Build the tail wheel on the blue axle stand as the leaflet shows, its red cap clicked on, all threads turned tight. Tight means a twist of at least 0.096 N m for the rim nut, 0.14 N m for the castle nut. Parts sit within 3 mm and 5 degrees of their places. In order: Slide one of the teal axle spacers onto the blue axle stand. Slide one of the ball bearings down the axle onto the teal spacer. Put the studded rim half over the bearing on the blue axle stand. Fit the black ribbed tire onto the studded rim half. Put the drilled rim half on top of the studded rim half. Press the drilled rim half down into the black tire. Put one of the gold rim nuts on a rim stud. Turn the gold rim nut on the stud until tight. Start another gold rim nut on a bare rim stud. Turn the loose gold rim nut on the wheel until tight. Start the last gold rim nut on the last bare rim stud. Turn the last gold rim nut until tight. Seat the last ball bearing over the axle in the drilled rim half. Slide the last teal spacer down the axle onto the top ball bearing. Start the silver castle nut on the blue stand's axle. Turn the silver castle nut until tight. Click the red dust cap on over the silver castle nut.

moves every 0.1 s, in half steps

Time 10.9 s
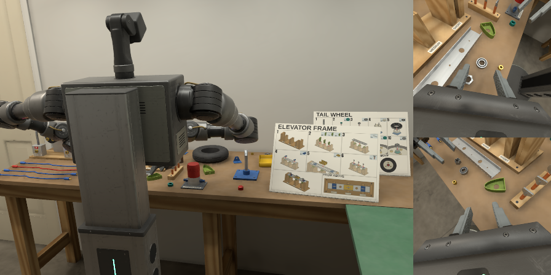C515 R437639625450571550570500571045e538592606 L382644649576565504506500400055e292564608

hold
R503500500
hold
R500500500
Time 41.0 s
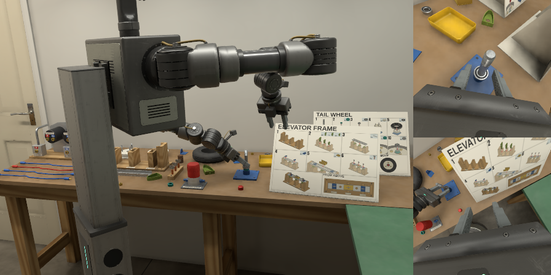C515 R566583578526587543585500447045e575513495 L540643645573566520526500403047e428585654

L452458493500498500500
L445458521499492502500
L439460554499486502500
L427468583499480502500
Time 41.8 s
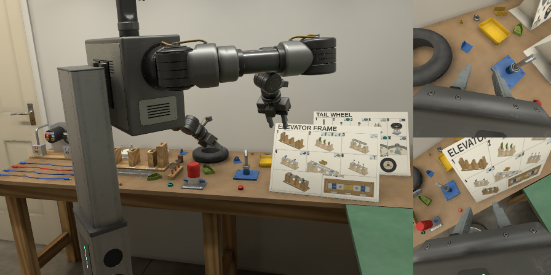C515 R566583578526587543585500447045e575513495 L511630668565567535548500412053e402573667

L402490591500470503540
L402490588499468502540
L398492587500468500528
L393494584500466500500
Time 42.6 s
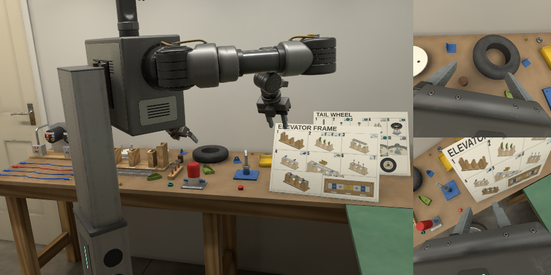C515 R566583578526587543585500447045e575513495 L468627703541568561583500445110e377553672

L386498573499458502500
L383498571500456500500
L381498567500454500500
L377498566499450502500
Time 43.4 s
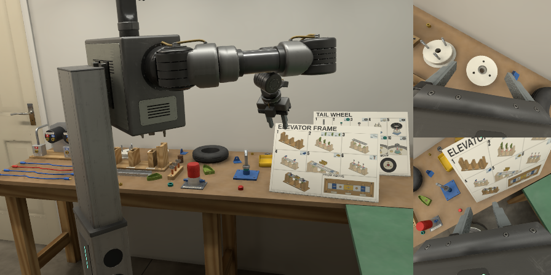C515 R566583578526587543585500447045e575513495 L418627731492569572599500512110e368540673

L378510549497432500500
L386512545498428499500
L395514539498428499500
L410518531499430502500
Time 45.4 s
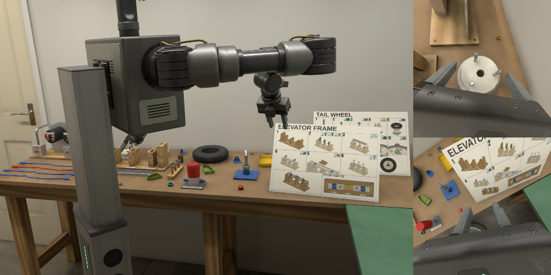C515 R566583578526587542585500447045e575513495 L379648746440571538554500584110e390562672

L493540505
L495534503
L495530503
L497520500
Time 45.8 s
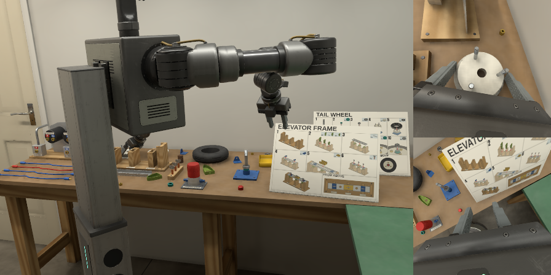C515 R566583578526587543585500447045e575513495 L378655747440571538554500584110e397566671

L498508499500500500460
L500500500500500500460
L500498500500500500460
L500498500501500498460
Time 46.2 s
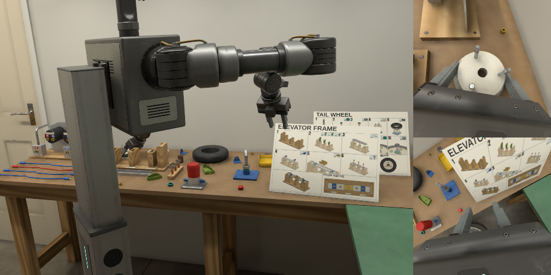C515 R566583578526587543585500447045e575513495 L378655747440571538554500584100e398567671

L500498500501500498490
L500500500500500500490
L500500500500500500490
hold
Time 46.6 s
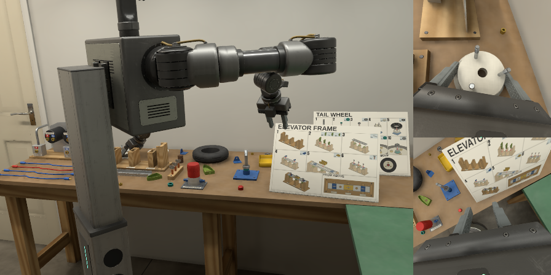C515 R566583578526587542585500447045e575513495 L378655747440571538554500584100e398567671

hold
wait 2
L501474498
L504446498501502498500
L511408496500510500500
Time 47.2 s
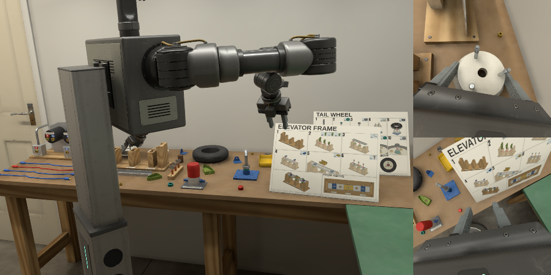C515 R566583578526587542585500447045e575513495 L379649747441571539555500583100e392564672

L527388488500522500500
L546378480502540501500
L564388471502556501500
L584404462499564502500
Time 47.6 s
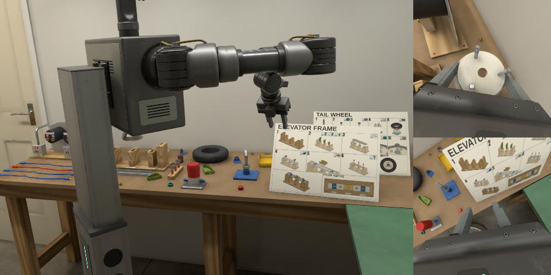C515 R566583578526587542585500447045e575513495 L389626742456571556578499562100e374548673

L598418453499568502500
L610434444500568500500
L618448438500568500500
L622460433500562500500
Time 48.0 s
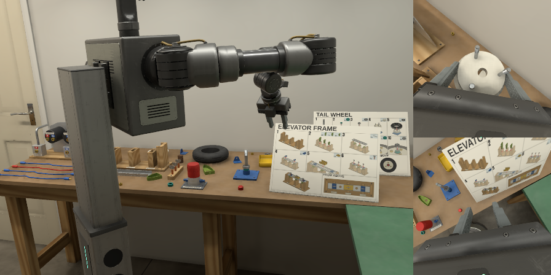C515 R566583578526587542585500447045e575513495 L412614731486571569598500520100e366532675

L624468430500558500500
L625476428500556500500
L624482427500552500500
L623488421500548500500
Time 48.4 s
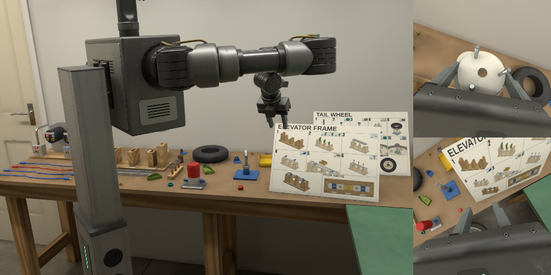C515 R566583578526587542585500447045e575513495 L437610716512571570598501483100e367533675

L622490420500544497500
L619494418500542497500
L617496417501540498500
L614498414500536500500
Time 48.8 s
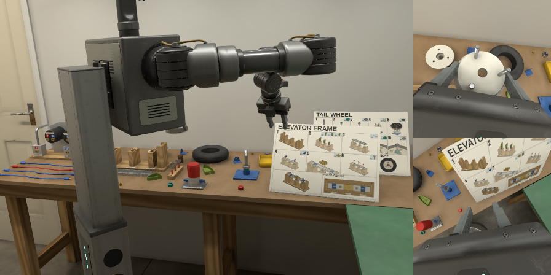C515 R566583578526587542585500447045e575513495 L460610700532571563589500455100e373546674

L611502412500534500500
L608504412500532500500
L607506406500530500500
L604506404501530498500
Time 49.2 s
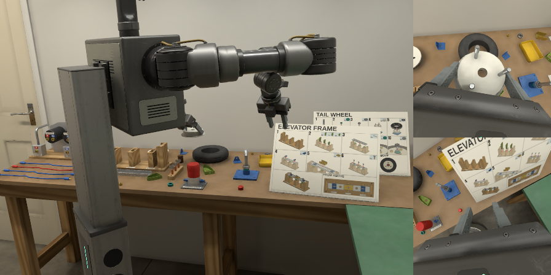C515 R566583578526587542585500447045e575513495 L483611681545571555577500436100e390562672

L600510403501528498500
L595512399498526499500
L592512399498524499500
L591516398500524500500
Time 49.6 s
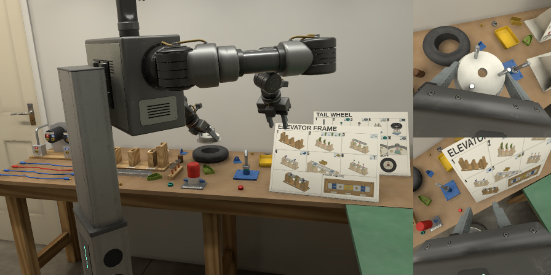C515 R566583578526587542585500447045e575513495 L502614661554571545564500423100e408575666

L587518396500524500500e573528479
L582518396500522500500e573510489
L573518405501520498500e572494496
L559516422500516497500e562486498
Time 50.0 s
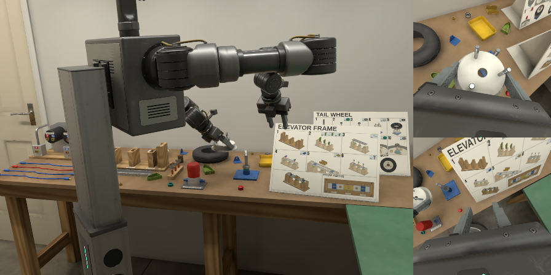C515 R566583578526587542585500447045e575513495 L519619641560571537552501415100e424578662

L540514443498510499500e548490497
L520506468
hold
hold
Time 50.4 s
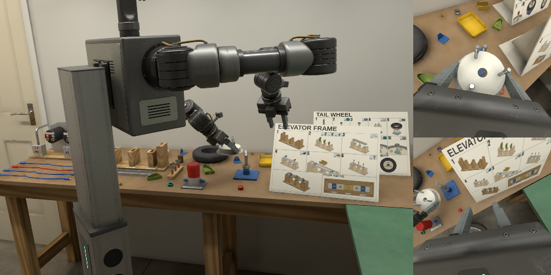C515 R566583578526587543585500447045e575513495 L523620635561571535549500413100e431577662

hold
hold
hold
L523498510
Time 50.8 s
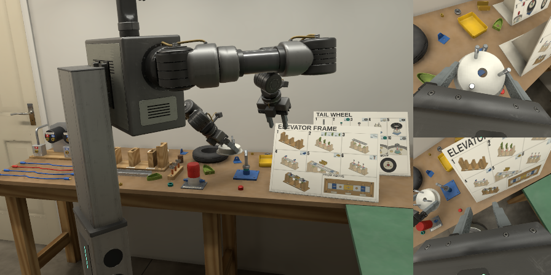C515 R566583578526587542585500447045e575513495 L523620635561571535550500413100e431577662

L544498525
L560498534
L560500534
L561500536503500500500
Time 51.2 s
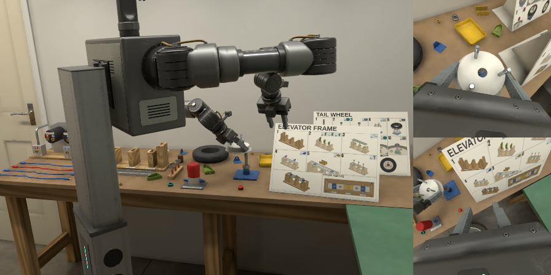C515 R566583578526587542585500447045e575513495 L535621642561571535550500413100e437573662

L556502532
L540510524
L521522512
L506524505
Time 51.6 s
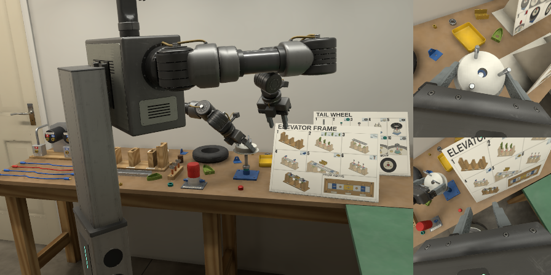C515 R566583578526587542585500447045e575513495 L543624646561571536550501413100e443570662

L500522500
L496526499
L498534499
L498550499
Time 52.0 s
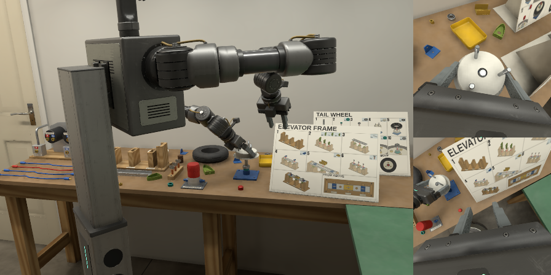C515 R566583578526587543585500447045e575513495 L543631646561570536550501413100e444570662

L498562499
L498558499
L498542499
L498528499
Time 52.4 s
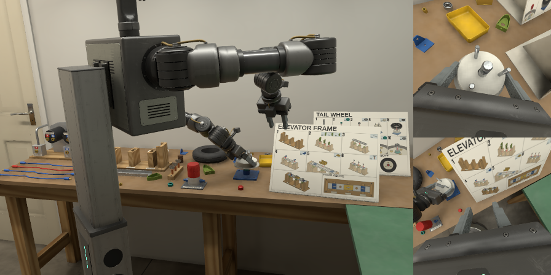C515 R566583578526587542585500447045e575513495 L543642646561570536550501413100e446572659

L497520498
hold
hold
hold
hold
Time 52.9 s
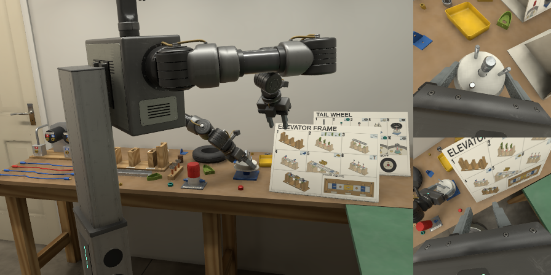C515 R566583578526587542585500447045e575513495 L543644646561571536550501413100e446573659

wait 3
L498498499
hold
hold
L498508499499500502500
L498520499498500503500
L498528499496500505500
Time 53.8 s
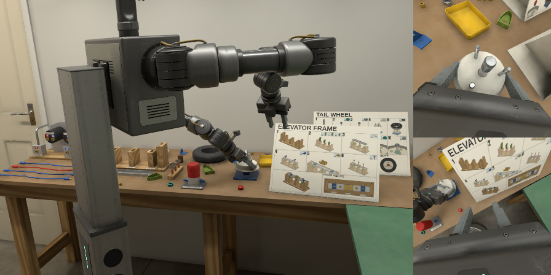C515 R566582577526587543585500447045e575513495 L543645646561571536550500413100e446573658

L497538498497502508500
L498538499
L497534500
L497520500499502504500
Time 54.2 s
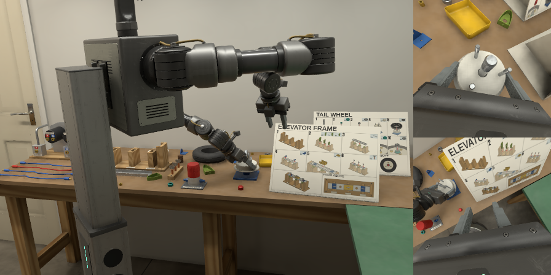C515 R565582577527586543585500447045e575513495 L543645646561571535550500413100e446574658

L497506500500502503500
L497504500502502501500
hold
L498502499
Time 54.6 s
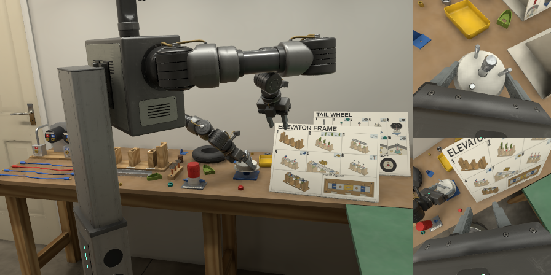C515 R566583578526587543585500447045e575513495 L543645646561571535549500413100e446574658

hold
hold
hold
L497500500
L499498502500500500510
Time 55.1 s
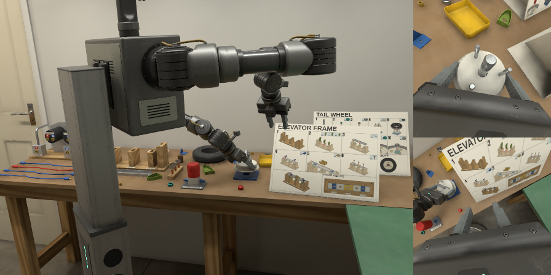C515 R566583578526587543585500447045e575513495 L542645646561571535549500413100e446574658

hold
hold
hold
hold
hold
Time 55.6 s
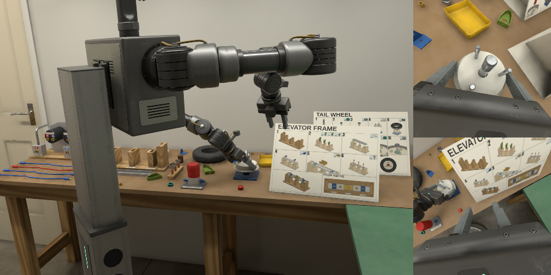C515 R566583578526587543585500447045e575513495 L543645646561571535549500413110e446573658

L485480490
L471460482
L460446476
L459440481
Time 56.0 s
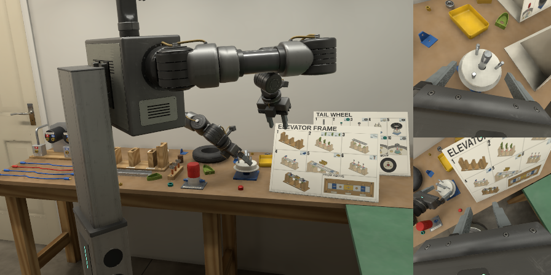C515 R566583578526587543585500447045e575513495 L536637643561571535549500413110e442572661

L463428504
L470424535501500498470
L461440571e436478536
L447468599500502500500
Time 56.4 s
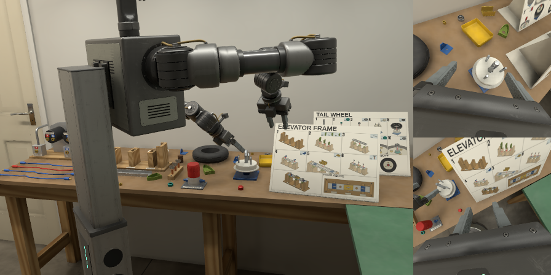C515 R566583577526587543585500447045e575513495 L529624652562570535549501413102e432569668

L438494614
L437510618500502500500
L438524617500502500500
L440530611500504500500
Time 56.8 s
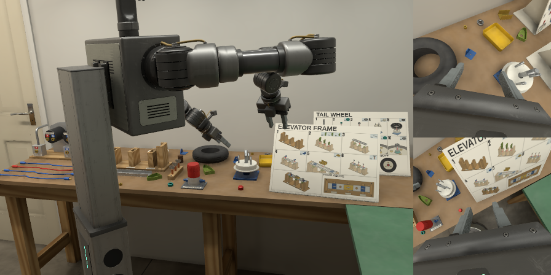C515 R566583578526587543585500447045e575513495 L516626676562571534547500412080e415561675

L443534608
L446534597500502500500
L455530579
L468522556
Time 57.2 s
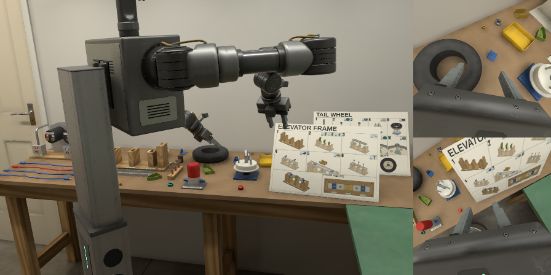C515 R566583578526587543585500447045e575513495 L506633694563571533546500411080e404557677

L485512529
L495504509500500500500
hold
hold
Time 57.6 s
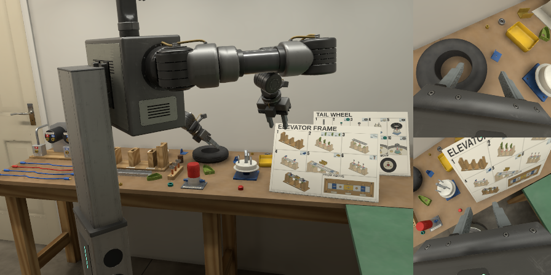C515 R566583578526587543585500447045e575513495 L505634696563571533546500411080e403556677

L500498500
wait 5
L500500500
L500502500
hold
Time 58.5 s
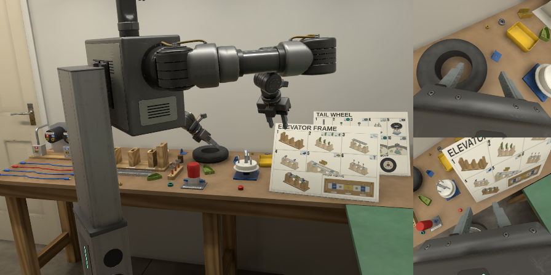C515 R566583578526587543585500447045e575513495 L505634697563571533546500411080e403556677

hold
hold
L511518506
L519536512
